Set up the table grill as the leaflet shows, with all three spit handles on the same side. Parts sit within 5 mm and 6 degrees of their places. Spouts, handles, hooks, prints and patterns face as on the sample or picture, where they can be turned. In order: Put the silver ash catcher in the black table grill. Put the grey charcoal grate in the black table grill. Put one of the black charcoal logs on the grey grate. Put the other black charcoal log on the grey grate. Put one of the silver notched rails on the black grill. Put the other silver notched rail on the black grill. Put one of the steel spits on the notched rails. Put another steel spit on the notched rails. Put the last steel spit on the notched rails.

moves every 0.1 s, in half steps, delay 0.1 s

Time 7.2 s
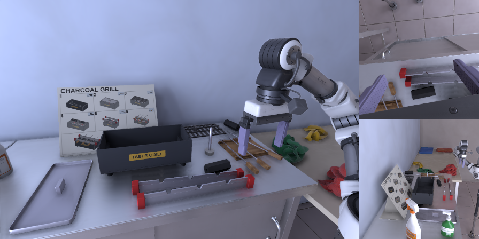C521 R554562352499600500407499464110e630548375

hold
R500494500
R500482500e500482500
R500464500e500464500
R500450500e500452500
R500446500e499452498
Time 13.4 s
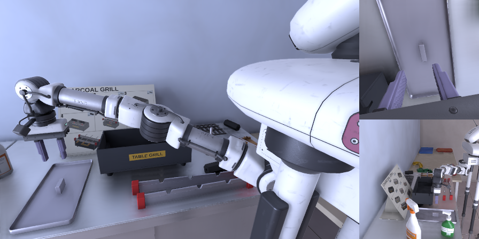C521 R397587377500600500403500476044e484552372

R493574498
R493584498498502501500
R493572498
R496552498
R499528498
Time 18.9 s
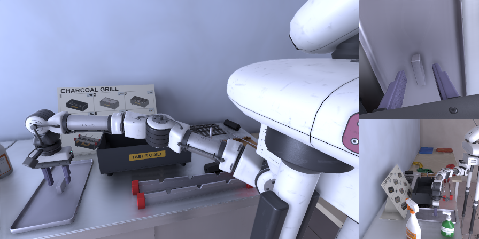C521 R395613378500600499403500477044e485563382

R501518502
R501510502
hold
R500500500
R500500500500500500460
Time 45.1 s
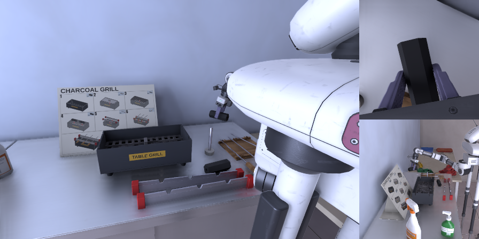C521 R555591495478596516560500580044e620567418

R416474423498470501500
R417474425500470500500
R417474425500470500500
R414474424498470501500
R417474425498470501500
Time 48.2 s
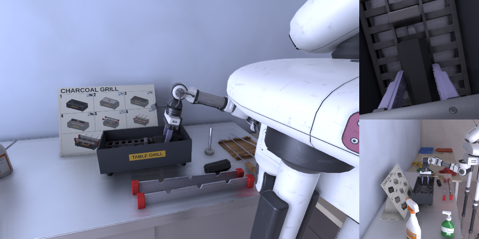C521 R485598431474596494477500597044e587568433

R500500500500500500514
hold
hold
hold
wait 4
R500480500
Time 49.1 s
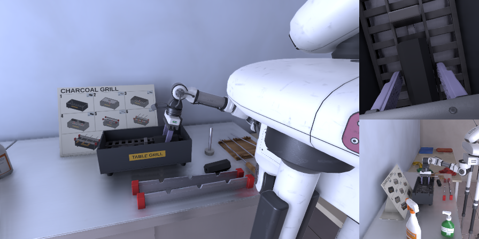C521 R485598431474596494477500597058e587568433

R500458500
R500434500
R504422499
R516424501501496494500
R531438502503492488500
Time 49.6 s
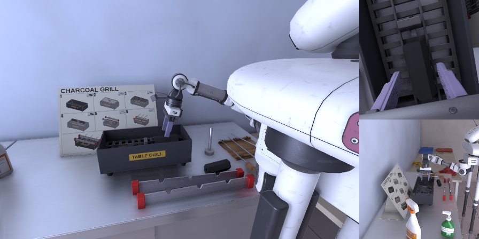C521 R485586431474596494477500597058e585561433

R547462500505488484500
R557484500507488480500e519466486
R560500500506486478500e525456479
R554504499507486480500
R543504501505490484500
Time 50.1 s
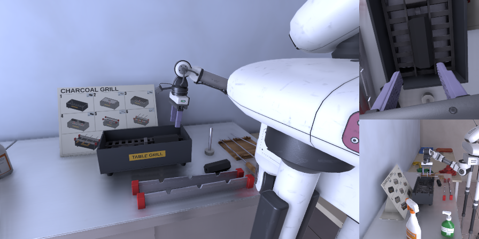C521 R497577431489599497467500594058e588551429

R531504502504494489500
R517502502502496493500
R506500501
R499500498
hold
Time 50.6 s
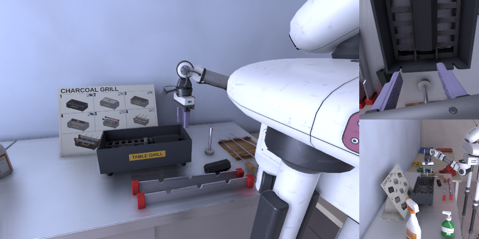C521 R504578431498600500461499592058e591548427

hold
R500500500
B496499500
B484496500
B468492500
B456489500
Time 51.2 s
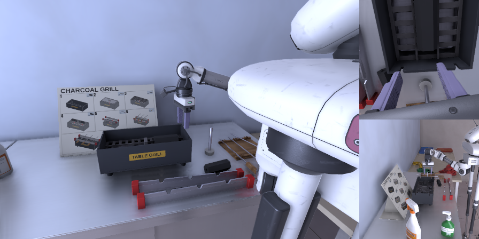C521 R505578429498600499461500592058e592548425

B454488500
B462490501
B476493501
hold
hold
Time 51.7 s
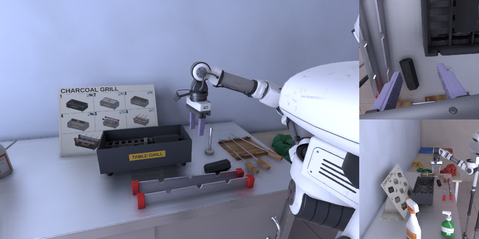C521 R518577411498600500461499592058e604548408

hold
hold
hold
hold
hold
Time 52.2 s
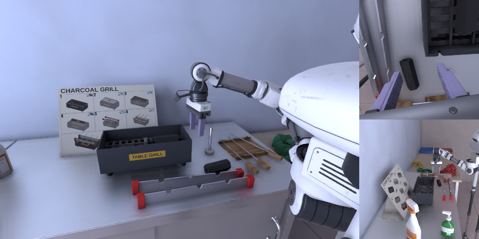C521 R517578412498600500461499592058e604548409

R513516498500500500513
R531532495
R547548493e555512484
R556560491e567502473
R562566489e570514473
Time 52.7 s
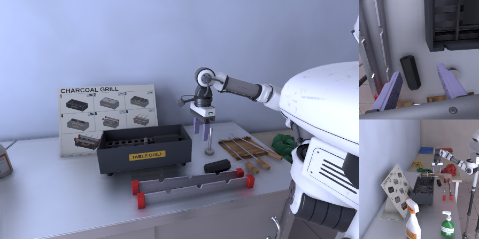C521 R523584411498600500461499592058e611550407

R562566489
R556566491
R548562491499500498500
R534550492
R522536496
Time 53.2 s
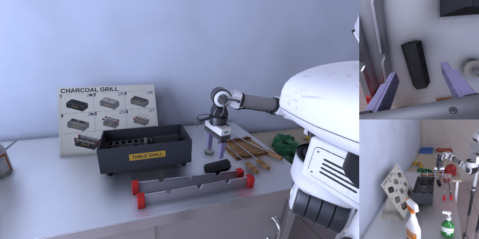C521 R538601409499600500461500592071e628558401

R510520497
hold
hold
hold
hold
R500522503
